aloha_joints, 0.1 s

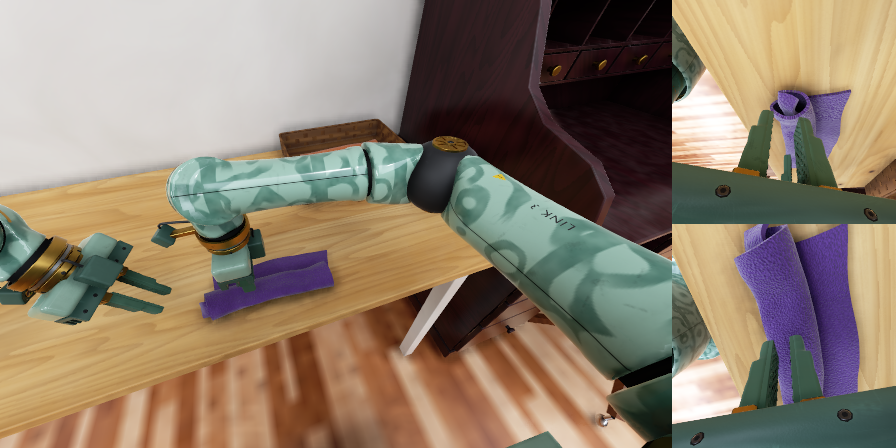R joints 101 0 -90 86 120 -107 28, 472 78 848, 2 2 -100, 100 6 2, 12. L joints 118 67 -113 117 132 -68 133, 461 219 867, -2 -50 -87, 96 -25 12, 21. Torso joints 203. Base. Head -14 46. Camera 206 -20 1237, 68 -17 -72, -25 -97 0
[2.067, 1.161, -1.969, 2.041, 2.309, -1.186, 2.317, 0.19, 1.761, -0.004, -1.573, 1.507, 2.086, -1.876, 0.480, 0.11, 0.203, 0.000, 0.000, 0.000, -0.250, 0.799]

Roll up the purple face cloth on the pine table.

[2.070, 1.112, -1.936, 2.053, 2.269, -1.266, 2.171, 0.19, 1.778, 0.041, -1.575, 1.572, 2.084, -1.877, 0.501, 0.11, 0.203, 0.000, 0.000, 0.000, -0.248, 0.799]
